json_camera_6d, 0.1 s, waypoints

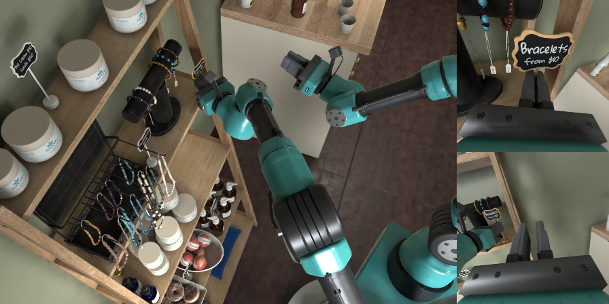R 163 -248 1100, -81 -57 11, 55 -70 45, 13. L -81 -197 1134, -62 -62 49, 78 -55 30, 2. Camera 1314, -1 -49 -87
{"right": {"position": [0.163, -0.248, 1.100], "rotation": [0.178, -0.423, -0.888, 0.552, -0.704, 0.447], "gripper": 0.013}, "left": {"position": [-0.081, -0.197, 1.134], "rotation": [-0.085, -0.566, -0.820, 0.783, -0.547, 0.297], "gripper": 0.002}}

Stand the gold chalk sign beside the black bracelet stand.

{"right": {"position": [0.163, -0.248, 1.100], "rotation": [0.182, -0.422, -0.888, 0.547, -0.707, 0.448], "gripper": 0.013}, "left": {"position": [-0.097, -0.202, 1.139], "rotation": [-0.084, -0.565, -0.821, 0.783, -0.547, 0.297], "gripper": 0.000}}
